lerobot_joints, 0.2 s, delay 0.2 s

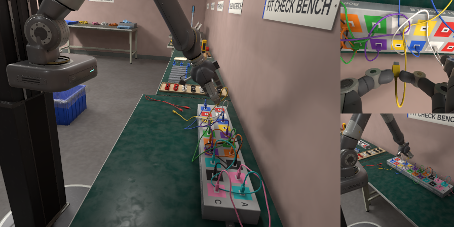R joints -17 32 2 115 44 1 -128, 663 205 935, 51 19 -84, -22 97 9, 9, tips 0 -19 159, 30 95 176, 0 13 161, -30 106 171. Torso joints 781. Base. Camera 689 -799 1280, -20 90 -39, 97 24 6
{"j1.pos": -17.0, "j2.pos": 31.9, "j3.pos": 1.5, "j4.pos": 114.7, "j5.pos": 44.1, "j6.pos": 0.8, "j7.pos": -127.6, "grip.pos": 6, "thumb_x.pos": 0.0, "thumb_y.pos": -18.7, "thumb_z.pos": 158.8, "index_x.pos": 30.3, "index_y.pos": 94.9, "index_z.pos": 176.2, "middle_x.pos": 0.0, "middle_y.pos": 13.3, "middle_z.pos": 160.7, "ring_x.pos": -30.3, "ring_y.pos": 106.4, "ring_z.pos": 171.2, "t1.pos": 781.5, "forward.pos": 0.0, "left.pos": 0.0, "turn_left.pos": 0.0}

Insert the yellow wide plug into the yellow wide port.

{"j1.pos": -9.4, "j2.pos": 43.4, "j3.pos": 12.3, "j4.pos": 108.2, "j5.pos": 42.2, "j6.pos": -10.3, "j7.pos": -124.4, "grip.pos": 0, "thumb_x.pos": 0.0, "thumb_y.pos": -1.6, "thumb_z.pos": 148.1, "index_x.pos": 30.3, "index_y.pos": 95.6, "index_z.pos": 175.6, "middle_x.pos": 0.0, "middle_y.pos": -12.9, "middle_z.pos": 143.3, "ring_x.pos": -30.3, "ring_y.pos": 106.4, "ring_z.pos": 171.3, "t1.pos": 781.5, "forward.pos": 0.0, "left.pos": 0.0, "turn_left.pos": 0.0}
